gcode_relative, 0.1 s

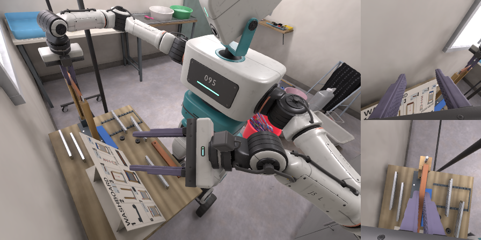R 449 -495 360, -2 -26 -97, -100 9 0, 9. L 479 67 499, 52 -77 -38, -56 -64 52, 62. Base. Camera 596 261 832, -55 -44 -71, -71 69 13

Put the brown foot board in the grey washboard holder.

T1 G91 G1 X-0.1 Y0.0 Z-8.9 A0.0 B0.0 C0.0 S0.0
